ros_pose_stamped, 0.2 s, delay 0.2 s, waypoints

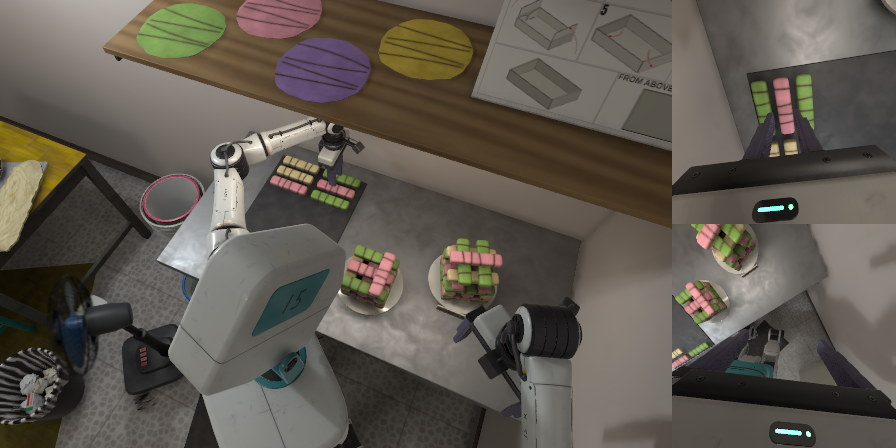R 384 -180 411, -1 1 -100, 0 -100 -1, 128. L 445 542 86, -1 0 -100, -78 -63 0, 36. Base. Camera 110 -200 1175, 20 46 -86, 89 -45 -3
right_pose: {position: {x: 0.3840, y: -0.1804, z: 0.4114}, orientation: {x: -1.000, y: 0.000, z: 0.003, w: 0.003}}
right_gripper: {position: 0.1280}
left_pose: {position: {x: 0.4454, y: 0.5425, z: 0.0859}, orientation: {x: 0.903, y: -0.430, z: -0.003, w: 0.001}}
left_gripper: {position: 0.0358}
base: {forward: 0.0000, left: 0.0000, turn_left: 0.000}

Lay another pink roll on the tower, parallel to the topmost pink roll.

right_pose: {position: {x: 0.3827, y: -0.1801, z: 0.4124}, orientation: {x: -1.000, y: 0.000, z: 0.000, w: 0.000}}
left_pose: {position: {x: 0.4455, y: 0.5421, z: 0.0861}, orientation: {x: 0.903, y: -0.430, z: -0.001, w: 0.001}}
base: {forward: -0.0020, left: 0.0000, turn_left: 0.001}
